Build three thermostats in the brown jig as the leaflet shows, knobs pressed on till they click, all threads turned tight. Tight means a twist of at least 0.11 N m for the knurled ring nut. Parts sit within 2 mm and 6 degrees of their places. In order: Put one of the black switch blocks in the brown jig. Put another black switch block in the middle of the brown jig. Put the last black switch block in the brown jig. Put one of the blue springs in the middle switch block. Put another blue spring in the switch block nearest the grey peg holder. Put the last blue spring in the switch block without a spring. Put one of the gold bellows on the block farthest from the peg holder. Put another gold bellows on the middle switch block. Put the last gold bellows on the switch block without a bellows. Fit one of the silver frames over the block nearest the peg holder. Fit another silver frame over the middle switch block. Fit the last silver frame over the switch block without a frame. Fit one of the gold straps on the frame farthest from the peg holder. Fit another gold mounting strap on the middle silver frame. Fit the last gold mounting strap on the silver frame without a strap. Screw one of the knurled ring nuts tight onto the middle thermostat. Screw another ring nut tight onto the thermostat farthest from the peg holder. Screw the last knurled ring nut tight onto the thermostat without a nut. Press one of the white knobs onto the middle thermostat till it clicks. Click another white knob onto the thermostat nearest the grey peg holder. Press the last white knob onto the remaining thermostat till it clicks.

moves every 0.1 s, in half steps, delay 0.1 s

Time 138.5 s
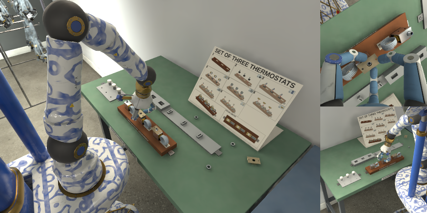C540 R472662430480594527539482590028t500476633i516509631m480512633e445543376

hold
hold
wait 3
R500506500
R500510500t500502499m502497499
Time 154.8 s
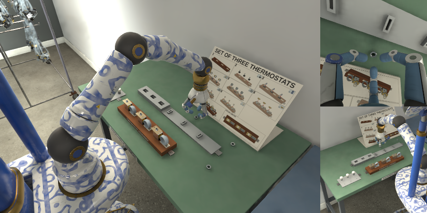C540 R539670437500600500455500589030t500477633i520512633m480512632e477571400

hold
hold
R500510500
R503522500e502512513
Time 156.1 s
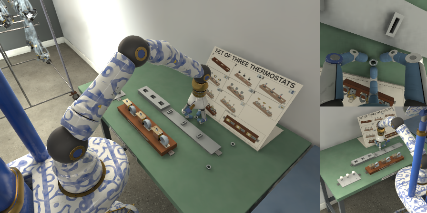C540 R539678437500600500455500589030t500477633i520512633m480512632e478575403

Rt500505500
Rt500504500i496497500m504497500
Rt500503500i496497500m504498500
Rt500503500i496497500m504498500
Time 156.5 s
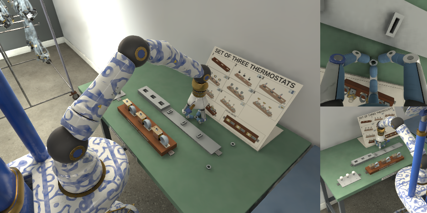C540 R539678437500600500455500589019t500483633i516509633m485508632e478575403

Rt500504500i496498500m504498500
Rt500499500i499500500m501500500
Rt500501498i497499497m503498497
Rt500502497i495498496m505497496
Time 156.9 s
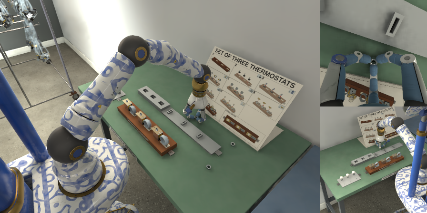C540 R539678437500600500455500589015t500484633i513507633m487508633e478575403

Rt500503498i496498497m504497497
Rt500503499i496498498
Rm504498498
hold
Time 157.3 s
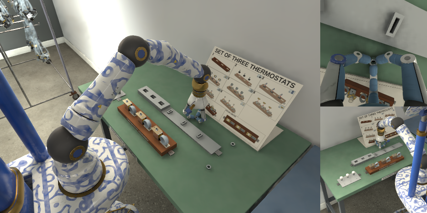C540 R539678437500600500455500589014t500485632i513507632m487507632e478575403

hold
R500490500
R497480500500498500500
R483472498498488499500
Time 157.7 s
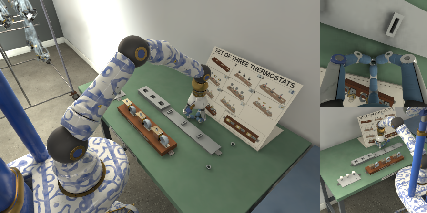C540 R539677437500600500455500589014t500485632i513507632m487507632e478574402

R467466495500472500500
R443466493500450500500
R424468490500434500500
R413470491499426502500
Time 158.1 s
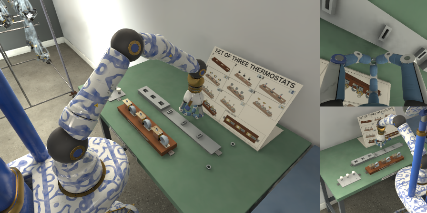C540 R529670436500600500432500573014t500485632i513507632m487507632e471563397

R411474489499424502500
R411476489500424500500
R410474488500424500500
R410474488499424502500
